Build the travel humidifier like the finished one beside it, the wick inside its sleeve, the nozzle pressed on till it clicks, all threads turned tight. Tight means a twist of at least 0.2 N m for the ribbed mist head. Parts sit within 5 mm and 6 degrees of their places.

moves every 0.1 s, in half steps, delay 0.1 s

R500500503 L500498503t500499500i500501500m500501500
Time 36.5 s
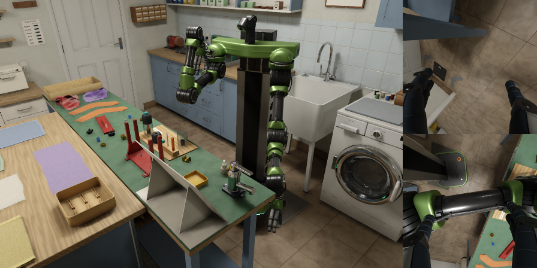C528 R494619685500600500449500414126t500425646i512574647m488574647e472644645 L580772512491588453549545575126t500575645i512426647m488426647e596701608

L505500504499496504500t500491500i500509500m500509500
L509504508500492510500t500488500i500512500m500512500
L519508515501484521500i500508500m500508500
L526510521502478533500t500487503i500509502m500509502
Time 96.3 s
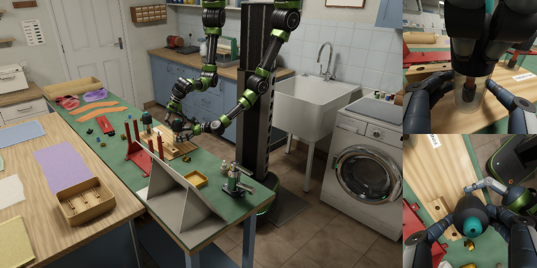C528 R455682622505600501599494515051t500467645i512535647m488533647e504640701 L456700622406521473472500596052t500535645i512466646m488465646e575636652

R502500504500630500500t500513497i500489498m500489498
R502498504502604501500t500505499i500496499m500496499
R502498504503570500500t500499500i500501500m500501500
R503498503501522498500t500498500i500502500m500502500
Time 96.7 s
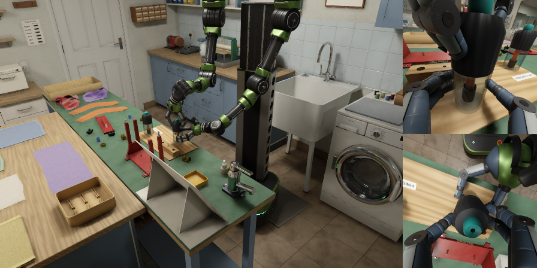C528 R455682622504600497586495450051t500466645i512535647m488533647e502637694 L456700622406521473472500596052t500535645i512466646m488465646e575636652

R502498501500480500500t500497500i500504500m500503500
R503500500500432500500m500503500
R501498498500396500500t500498500i500502500m500503500
R501498498500374500500i500499500
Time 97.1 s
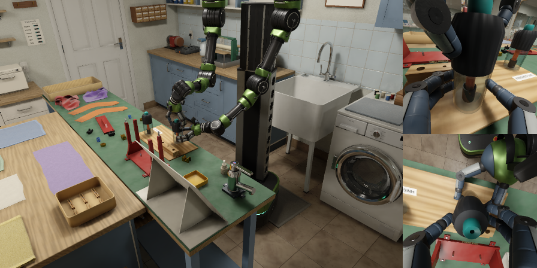C528 R455682622505600498588495453058t500463645i512539647m488536647e502638694 L456700622406521473472500596052t500535645i512466646m488465646e575636652

R501498498499366502500i500499500m500501500
R501498498499366502500m500501500
R503498497499372502500t500504501i500496500m500496500
R501496498497398503500t500505501i500495500m500495500
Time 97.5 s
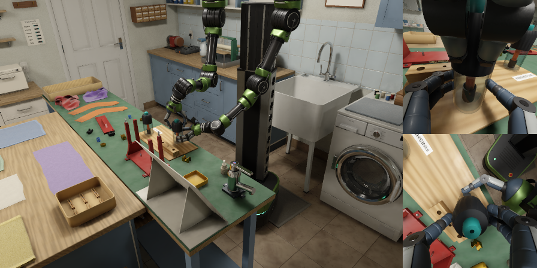C528 R455682622506600503595494531059t500462645i512539647m488538647e505641703 L456700622406521473472500596052t500535645i512466646m488465646e574636652

R501496498496428502500i500495500m500495500
R502498501499462502500t500501500i500499500m500499500
R502498501500484500500t500507498i500495499m500495499
Rt500514496i500489498m500490498
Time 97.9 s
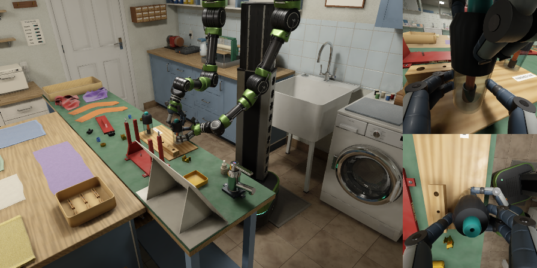C528 R455682622503600504567495574055t500464646i512537647m488536647e505642707 L456700622406521473472500596052t500535645i512466646m488465646e574636652

Rt500519495i500485497m500486497
Rt500517496
R502498501500502500500t500517496i500484497m500485497
R502498501500516500500
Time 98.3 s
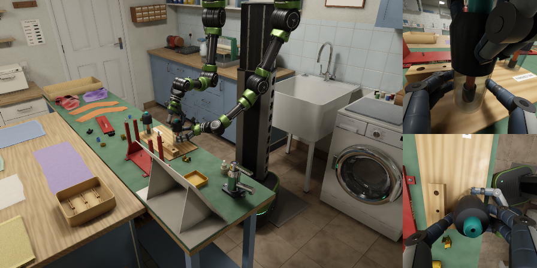C528 R455682622503600504567495574052t500467645i512536646m488535646e505642707 L456700622406521473472500596052t500535645i512466646m488465646e574636652

R502498501500538500500
R502498504500576500500
R502498504500606500500
R500498503499602502500
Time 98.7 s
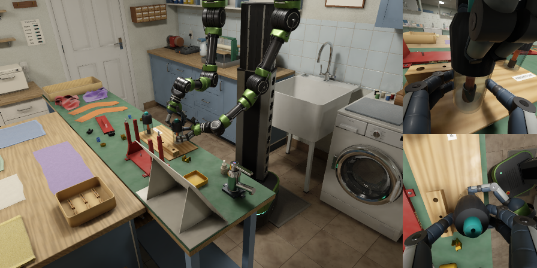C528 R455682622505600503590494543052t500466645i512536646m488535646e505641705 L456700622406521473472500596052t500535645i512466646m488465646e575636652

R500498503499576502500
R502498501500542500500
hold
hold
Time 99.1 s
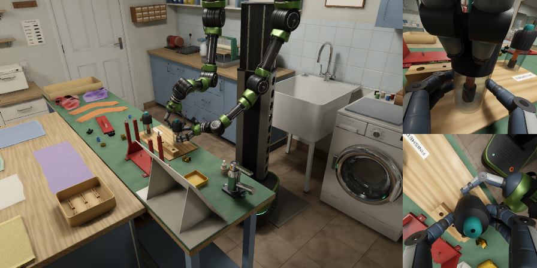C528 R455682622505600500599495510052t500466645i512536646m488535646e504640702 L456700622406521473472500596052t500535645i512466646m488465646e575636652

hold
R503498503500516500500
R503498503500534500500
R503498503500546500500
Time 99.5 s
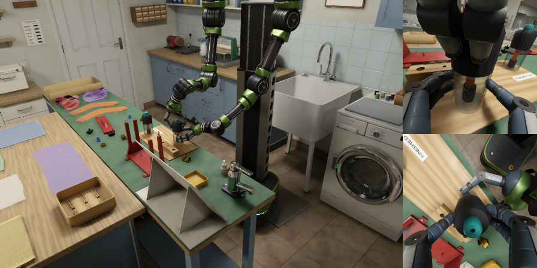C528 R455682622505600500600495501052t500466645i512536646m488535646e504640700 L456700622406521473472500596052t500535645i512466646m488465646e575636652

R502498504500548500500
R502498504500548500500
R503498503501546498500
R503498503501532498500
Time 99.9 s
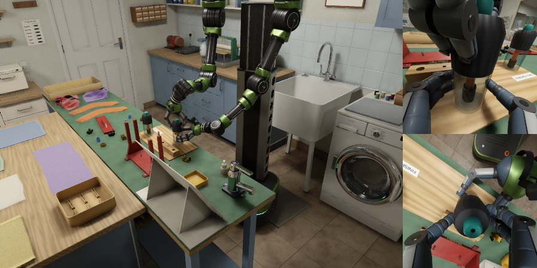C528 R455682622505600498597495475051t500466645i512536646m488535646e503639698 L456700622406521473473500596052t500535645i512466646m488465646e575636652

hold
R503498503500506500500
hold
hold
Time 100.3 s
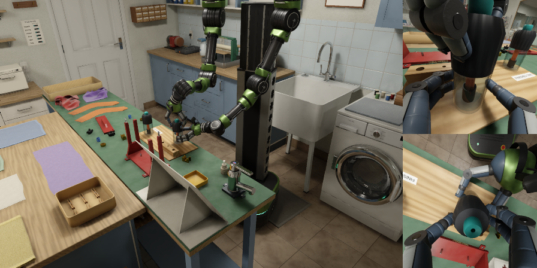C528 R455682622505600499594495466051t500466645i512536646m488535646e502638696 L456700622406521474473500596052t500535645i512467646m488465646e574636652

Rt500513497i500489498m500489498
R502496501t500504500i500496500m500496500 Lt500479495i500516497m500517496
Rt500499500i500501500m500501500 Lt500493499i500505499m500506499
R502492501t500498500i500502500m500502500 L504498501t500501500i500499500m500499500
R502478501500496500500t500497500i500504500m500503500 Lt500502500i500498500m500498500
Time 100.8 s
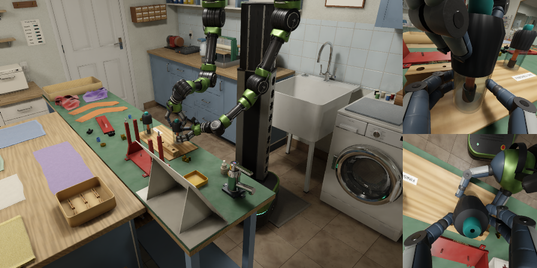C528 R455682622505600499594495465054t500465645i512536647m488536647e502638696 L456700622406521473473500596054t500536645i512466646m488465646e574636652

R502454501500490500500t500496500i500505500m500504500 Lt500503500i500497500m500497500
R502424501500482500500t500491500i500508500m500508500 Lt500503500i500496500m500496500
R502400501500476500500i500505500 L507496504t500509500i500491500m500492500
R503388503500472500500m500504500 L521492506t500507500
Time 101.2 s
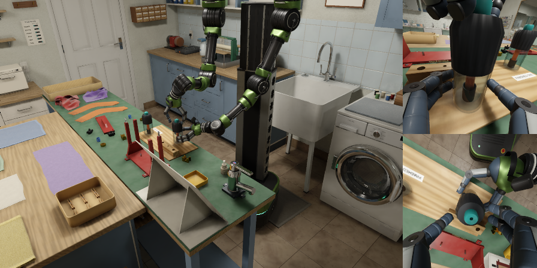C528 R455673622505600499596495472067t500458645i512542647m488542647e502638695 L456700622406521473472500596061t500540645i512462646m488461646e575636652

R504390501500472500500 L540486512
R504410501500478500500 L564478519
R504434501500484500500 L585470525
R503464503 L598468528
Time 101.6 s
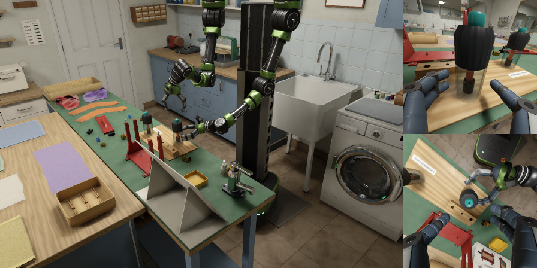C528 R455655622505600499599495487072t500455645i512544647m488544647e501637692 L464697625406522473472500596073t500546645i512455646m488455646e584640657

R502482501500496500500 L595468529
L576474524
L553482517
L529490508
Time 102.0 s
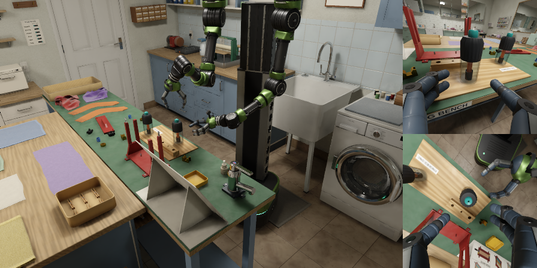C528 R455651622505600500599495490072t500455645i512544647m488544647e500636691 L480692629406522473472500596073t500546645i512455646m488455646e605645668

hold
hold
hold
hold
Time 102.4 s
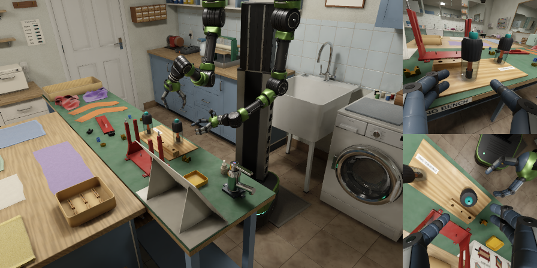C528 R455652622505600500599495490072t500455645i512544647m488544647e500636690 L482691630406521473472500596073t500546645i512455646m488455646e607645669

hold
hold
hold
hold
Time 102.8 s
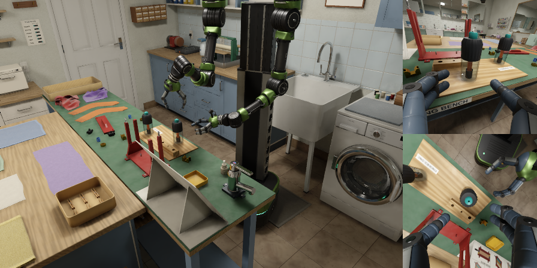C528 R455651622505600500599495490072t500455645i512544647m488544647e500636691 L482691630406521473472500596073t500546645i512455646m488455646e607645669

hold
hold
hold
hold
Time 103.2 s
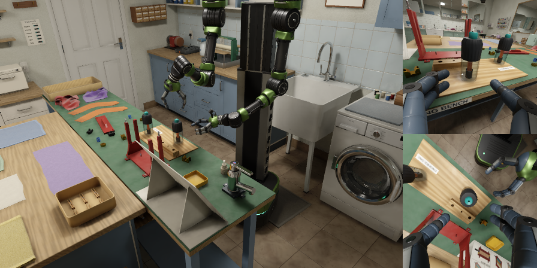C528 R455652622505600500599495490072t500455645i512544647m488544647e500636691 L482691630406521473472500596073t500546645i512455646m488455646e607645669

done
